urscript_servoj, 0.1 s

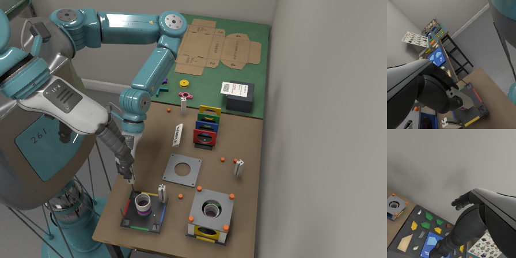R joints 119 32 -61 104 85 -115 68, 413 -138 592, 0 0 -100, 100 0 0, 96, tips 15 -12 123, 21 106 124, 4 106 125. L joints 83 45 -106 134 54 -44 26, 298 56 187, -3 -1 -100, -28 96 0, 16, tips 15 -29 124, 21 -58 126, 4 -60 125. Torso joints 395. Base. Camera 663 -356 997, -23 61 -76, 92 39 3
servoj([2.0817, 0.5549, -1.0566, 1.8097, 1.4904, -2.0026, 1.1915]) # right
rq_move(0) # right
set_thumb([0.015, -0.012, 0.123]) # right
set_index([0.021, 0.106, 0.124]) # right
set_middle([0.004, 0.106, 0.125]) # right
servoj([1.4537, 0.7857, -1.8437, 2.3364, 0.9506, -0.7637, 0.4522]) # left
rq_move(213) # left
set_thumb([0.015, -0.029, 0.124]) # left
set_index([0.021, -0.058, 0.126]) # left
set_middle([0.004, -0.060, 0.125]) # left
set_torso([0.395])
set_base([0.000, 0.000, 0.0000])

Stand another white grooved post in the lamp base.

servoj([1.3926, 0.7793, -1.8531, 2.3063, 0.8782, -0.7505, 0.4663]) # left
rq_move(253) # left
set_thumb([0.016, -0.040, 0.122]) # left
set_index([0.021, -0.050, 0.123]) # left
set_middle([0.004, -0.057, 0.123]) # left
